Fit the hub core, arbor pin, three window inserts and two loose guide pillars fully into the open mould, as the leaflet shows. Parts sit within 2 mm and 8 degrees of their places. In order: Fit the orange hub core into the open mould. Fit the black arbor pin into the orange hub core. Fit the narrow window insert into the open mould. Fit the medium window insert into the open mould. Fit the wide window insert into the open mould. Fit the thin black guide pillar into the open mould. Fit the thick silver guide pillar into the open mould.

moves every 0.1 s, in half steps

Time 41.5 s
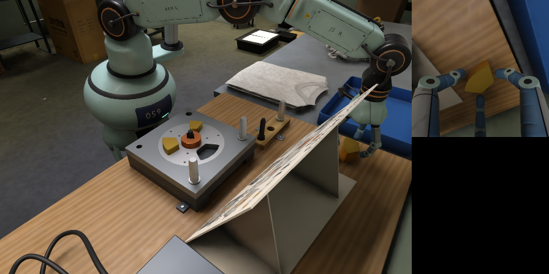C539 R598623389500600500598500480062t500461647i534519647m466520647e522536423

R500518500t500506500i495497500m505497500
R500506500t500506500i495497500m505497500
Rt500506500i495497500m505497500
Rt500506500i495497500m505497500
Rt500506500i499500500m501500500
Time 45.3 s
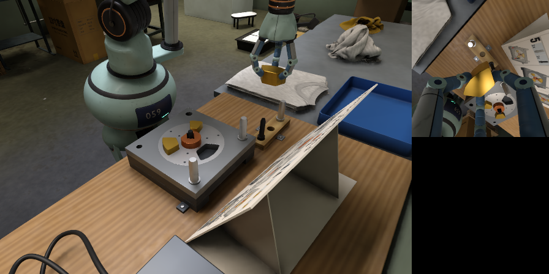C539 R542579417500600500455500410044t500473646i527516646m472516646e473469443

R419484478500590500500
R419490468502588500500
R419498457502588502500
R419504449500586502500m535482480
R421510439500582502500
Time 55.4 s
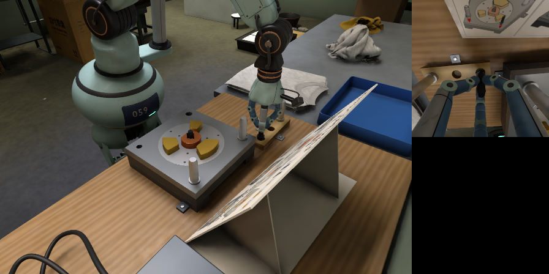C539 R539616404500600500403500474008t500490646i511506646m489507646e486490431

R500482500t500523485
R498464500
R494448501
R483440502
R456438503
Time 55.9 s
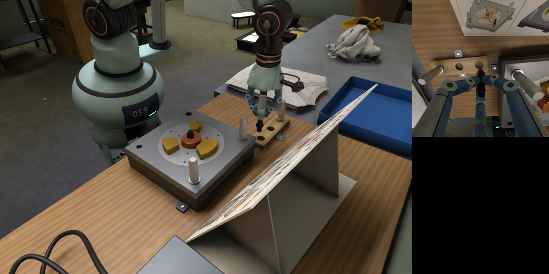C539 R536604405500600500403500474008t500490646i511506646m489507646e480484433

R428440500
R411452494
R402464488
R401474486
R402480482
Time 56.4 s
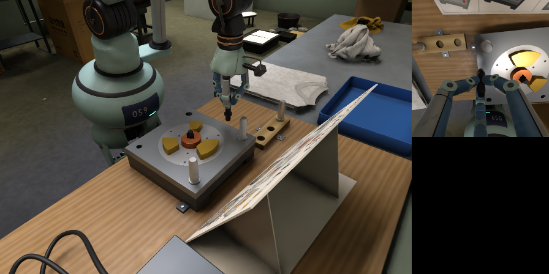C539 R511594402501600500403501474008t500490646i511506646m489507646e462471438

R400484478
R399486475
R397486473
R400488471
R401488468
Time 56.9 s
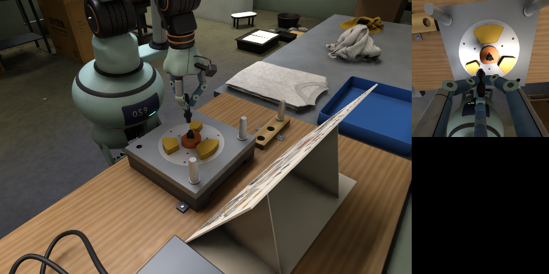C539 R484590395501600500403501474008t500490646i511506646m489507646e447465443

R401488466
R404488462
R406486461
R415490460
R426496465
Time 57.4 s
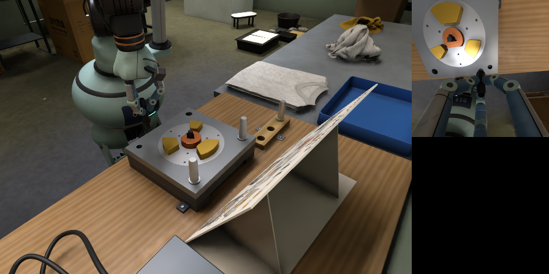C539 R459587386501600500403501474008t500490646i511506646m489507646e440464445

R450506475
R476514487
R493512494
R498504498m530484476
hold
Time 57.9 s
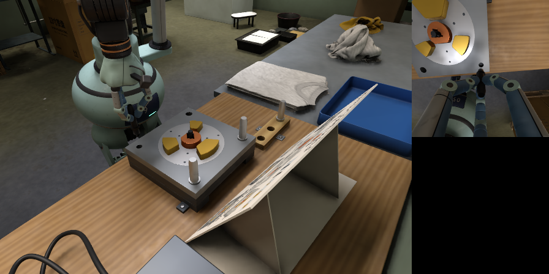C539 R454589383500600500403500474008t500490646i511506646m489507646e440464442

hold
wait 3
R502500498
hold
hold
hold
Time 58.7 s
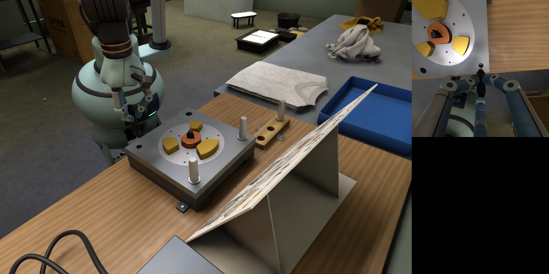C539 R454589383500600500403500474008t500490646i511506646m489507646e440464442

R498514502
R498530502
R498538502
R498534500
R498528500
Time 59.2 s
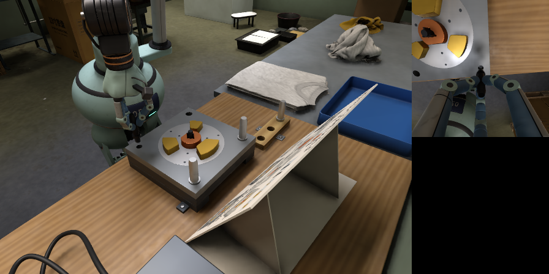C539 R454597383500600501403500474008t500490646i511506646m489507646e442466436

R500524500
R500520500
R500516500
R500510502
hold
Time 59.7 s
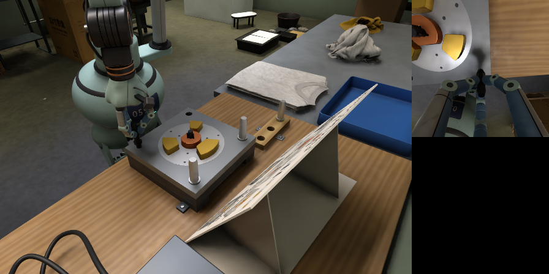C539 R454602383500600500404500474008t500490646i511506646m489507646e443468432

hold
hold
R500508500
R500516500
R500516500
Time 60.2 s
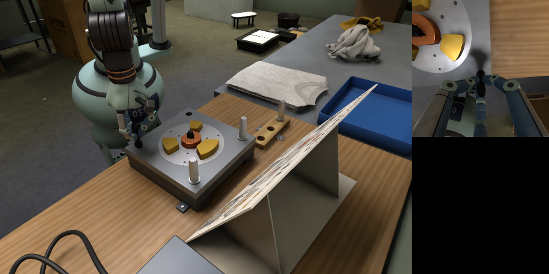C539 R454604383500600500403500474008t500490646i511506646m489507646e444469431

R500514500t500517490i476487483m524488483
Rt500506497i491495495m509495495
R500500500t500499500i501500500m499500500
Rt500497500i503501500m497501500
Rt500495500i504502500m496502500
R500500500t500490500i507504500m493504500
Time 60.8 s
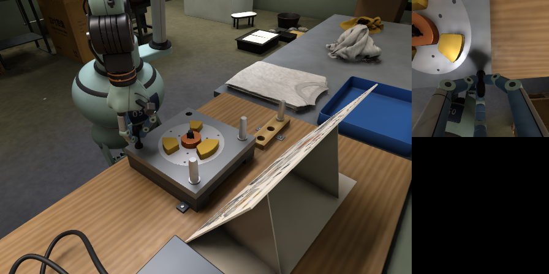C539 R454605383500600500403500474015t500486646i514508646m486508646e444469429

hold
Rt500495500m497502500
R500496500t500497500i503502500m497501500
R500482500
R500468500
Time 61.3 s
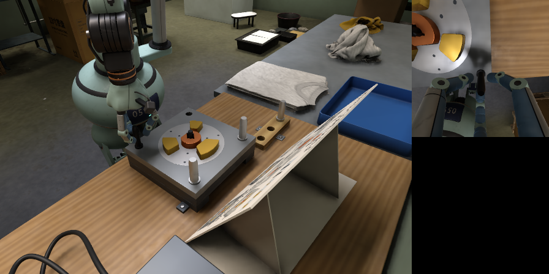C539 R454603383500600500404500474030t500477646i520511646m480511646e443469431

R500456500
R502450500t500497500i502501500m498501500
R515460507
R532476513
R554496522
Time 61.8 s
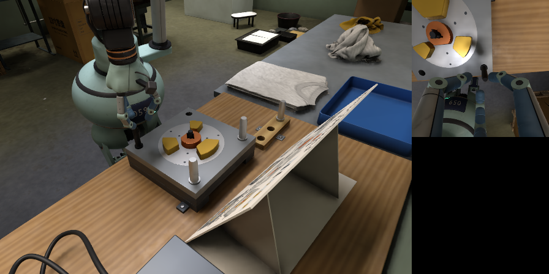C539 R457593385500600500404500474035t500474646i522513646m478512646e442465440

R575512531500498500500
R586520538500496500500
R591522541500494498500
R595524542500494498500
R594522539500494498500
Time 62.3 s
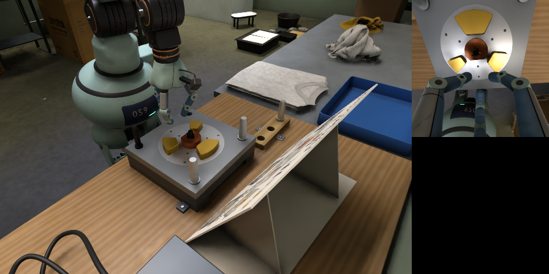C539 R480598394499600500405499470036t500474646i522513646m477513646e449467439

R595518542500492498500
R593514541500490498500
R595514542500490498500
R595512542500490498500
R595508542502488498500
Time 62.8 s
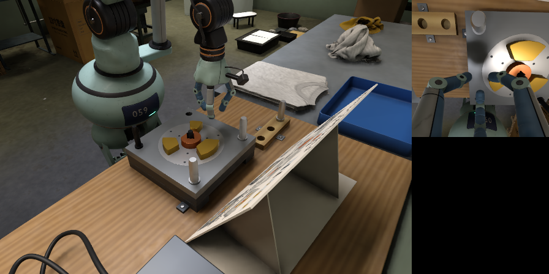C539 R505602405499600499407499462036t500474646i522513646m477513646e461471438

R595506542502488498500
R595502542500490498500
R595500542500492498500
R595498542500492498500
R596494540500492498500
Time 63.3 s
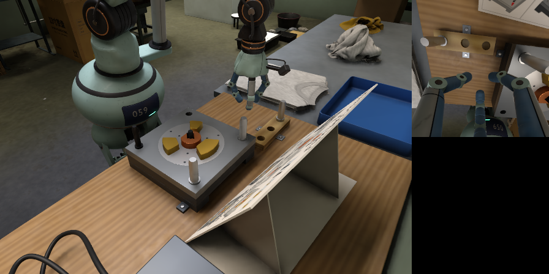C539 R531602417500600500411499454036t500474646i522513646m477513646e475478440

R596490540500494498500
R593490541500496500500
R584496537
R575502531500498498500
R547512519
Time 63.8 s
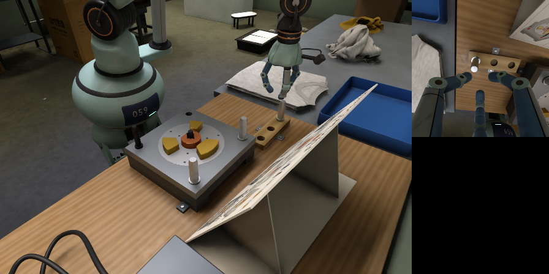C539 R555601427499600499413499450036t500474646i522513646m477513646e488486443

R521518509
R503512503
hold
R500500500
hold
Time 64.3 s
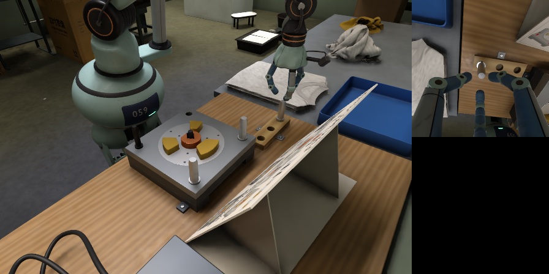C539 R558603428500600500413500450036t500474646i522513646m477513646e490488444

R500504498
R501518496
R501536494
R501542496
R500538498t500504500i496498500m504499500
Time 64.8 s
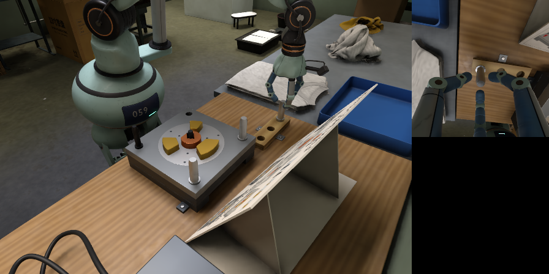C539 R558610427500600500413500450036t500474646i522513646m477513646e493491442

R498536500
R498532500t500504500m503498500
R500520500t500504500i496498500m503498500
Rt500504500i496498500m503498500
R500500500t500504500i496498500m503498500
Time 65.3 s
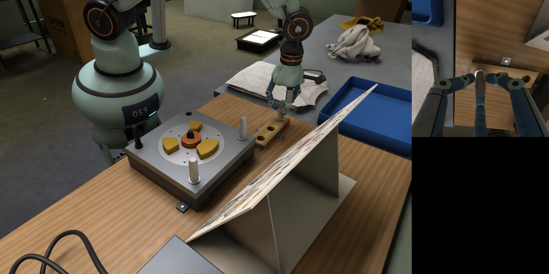C539 R558616427500600500413500450023t500481646i516510646m482510646e495495442

Rt500504500i496498500m503498500
Rt500504500i496498500m503498500
Rt500504500i496498500m504498500
Rt500499500i500499500
Rt500505498i493496496m506496497
Rt500515492i481489487m518490488
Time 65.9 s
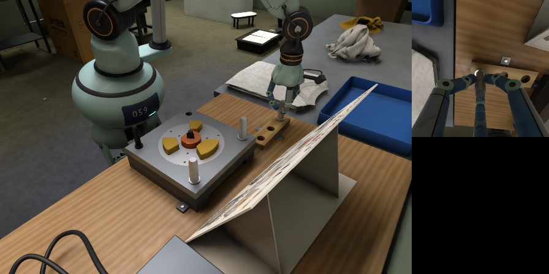C539 R558616427500600500413500450017t500483647i514508647m486508647e495494442

Rt500519490i476487484m522487485
R500496500m521488486
R500482500i478488486
R500466500
R496454499
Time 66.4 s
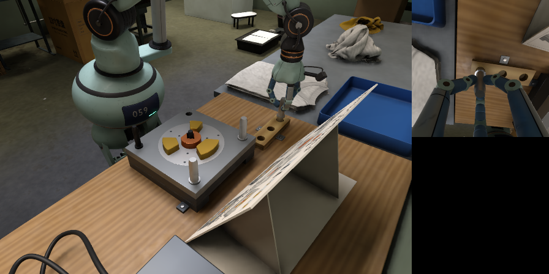C539 R558612427500600500413500450014t500485646i512507646m487508646e494493442

R484450498
R460458497t500520489i476486483m523486484
R434468493t500522487i473484480m526485481
R413480493t500524485i471483477m528483478
R401488492
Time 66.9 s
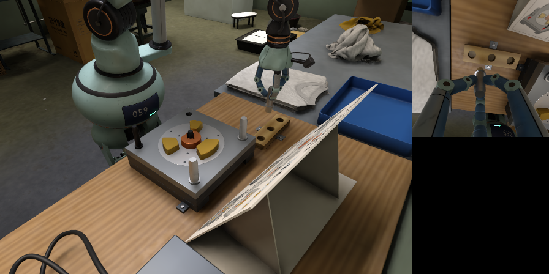C539 R545603426501600500413500450013t500485646i512507646m487508645e482482443

R397490491
R399490492
R397488491
R397484491
R399478492
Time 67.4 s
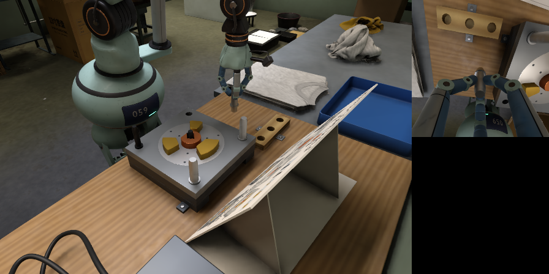C539 R517600424501600500413501450013t500485646i512507646m487508645e464471444

R397474491
R400468490
R406466491
R417468494
R433474495
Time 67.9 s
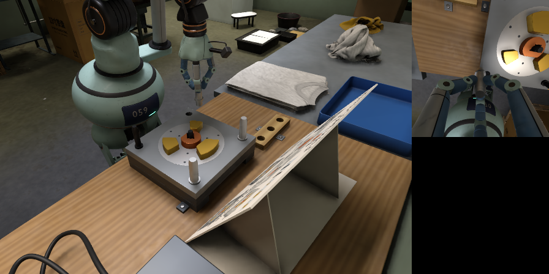C539 R491592422501600500413501450013t500485645i512507646m487508645e443463452

R456490494
R478506497
R494508499
hold
hold
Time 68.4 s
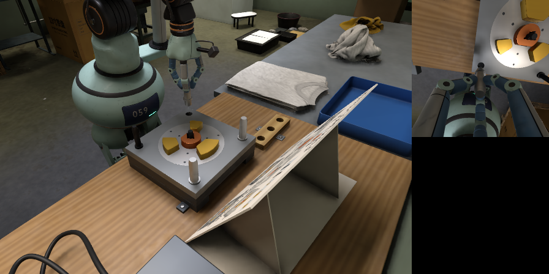C539 R485592421500600500413500450013t500485645i512507646m487508645e440462454

hold
R501516496
R501532494
R501534496
R498528500
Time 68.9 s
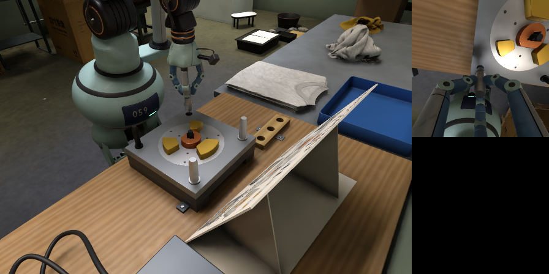C539 R485597420500600500413500450013t500485645i512507646m487508645e445463450

R498524502
R500518500
R500510500i472483478m528482477
hold
hold
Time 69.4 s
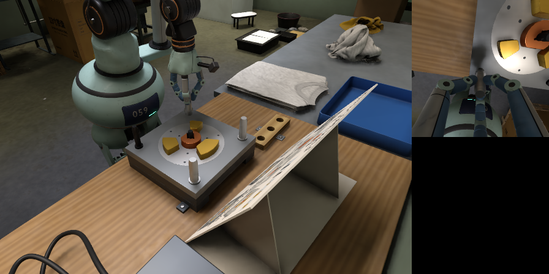C539 R485602421500600500413500450013t500485645i512507646m487508645e448465447

hold
R500506500
R500514500
R500518500
R500516500t500518490i478487485m522486485
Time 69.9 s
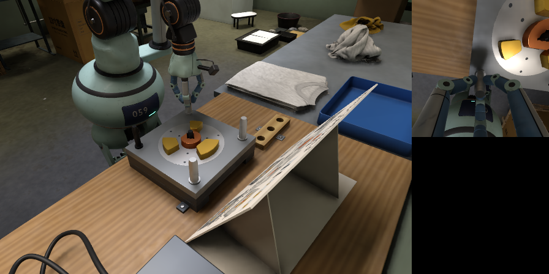C539 R485604421500600500413500450013t500485645i512507646m487508645e450466445

Rt500506497i492495496m508495496
R500500500t500499500i501500500m499500500
Rt500497500i503501500m497501500
Rt500495500i504502500m496502500
Rt500492500i508505500m493504500
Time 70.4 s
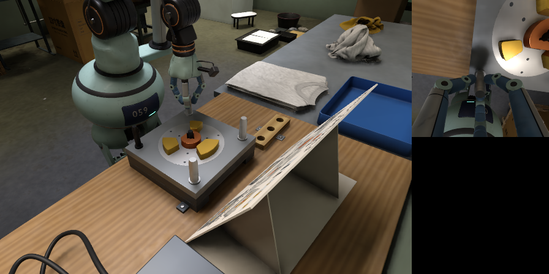C539 R485605421500600500413500450020t500482646i515508646m484509646e451466445

hold
Rt500496501i505503501m497502501
R500488500t500489501i510506501m491506501
R500470500t500478501i519511501m481511501
R500448500t500469500i528516500m472516500
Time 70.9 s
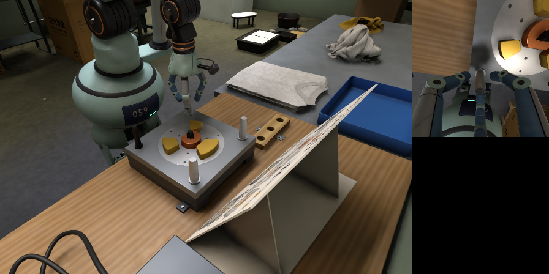C539 R485602421500600500413500450050t500466647i528516647m472516647e448465447

R500426500t500464500i533519500m467519500
R500414500t500463499i534520499m466520499
R500414500i524514499m476514499
R500428500t500487499
R500450500t500496499
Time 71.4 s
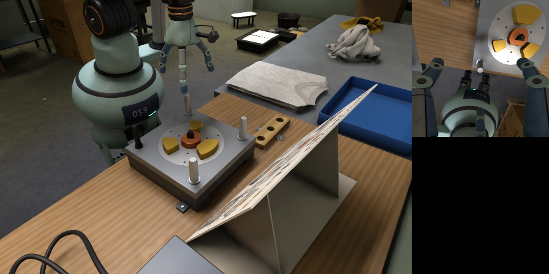C539 R485581420500600499413500450142t500419647i570541647m430541647e432461459

R500472500t500498500
R500488500t500499500
R500498500
hold
hold
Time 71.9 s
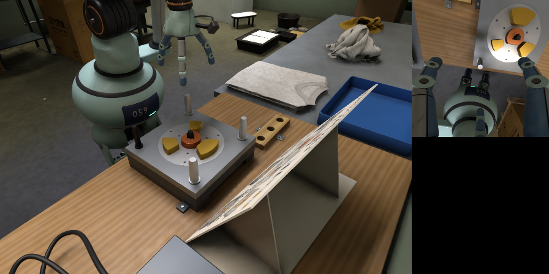C539 R485577421500600500413500450142t500418647i571541647m429541647e430460461

hold
hold
hold
hold
hold
